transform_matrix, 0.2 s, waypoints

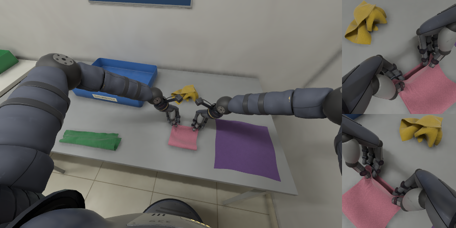R 525 -39 33, -44 29 -85, 89 26 -38, 0, tips 16 38 125, 22 52 126, 4 52 127, -13 47 121, -28 49 110. L 527 56 34, -44 -30 -85, -89 25 38, 0, tips 15 -42 122, 21 -55 124, 5 -55 124, -13 -52 121, -28 -54 109. Base. Head 10 52. Camera 124 13 643, 60 11 -79, 17 -98 0
right matrix: -0.106 0.889 -0.445 0.525 0.921 0.256 0.294 -0.039 0.376 -0.378 -0.846 0.033; gripper: 0.000; thumb: 0.016 0.038 0.125; index: 0.022 0.052 0.126; middle: 0.004 0.052 0.127; ring: -0.013 0.047 0.121; little: -0.028 0.049 0.110
left matrix: -0.103 -0.891 -0.442 0.527 -0.920 0.255 -0.299 0.056 0.379 0.375 -0.846 0.034; gripper: 0.000; thumb: 0.015 -0.042 0.122; index: 0.021 -0.055 0.124; middle: 0.005 -0.055 0.124; ring: -0.013 -0.052 0.121; little: -0.028 -0.054 0.109
base: 0.000 0.000 0.000
head: 0.175 0.909

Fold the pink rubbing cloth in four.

right matrix: -0.106 0.890 -0.444 0.526 0.921 0.256 0.294 -0.039 0.375 -0.378 -0.846 0.034; thumb: 0.015 0.042 0.123; index: 0.021 0.055 0.126; middle: 0.004 0.054 0.125; ring: -0.013 0.055 0.122; little: -0.028 0.056 0.110
left matrix: -0.104 -0.891 -0.441 0.527 -0.920 0.255 -0.299 0.057 0.379 0.375 -0.846 0.035; thumb: 0.016 -0.048 0.120; index: 0.020 -0.049 0.123; middle: 0.005 -0.054 0.123
base: 0.000 0.000 -0.001
head: 0.177 0.909
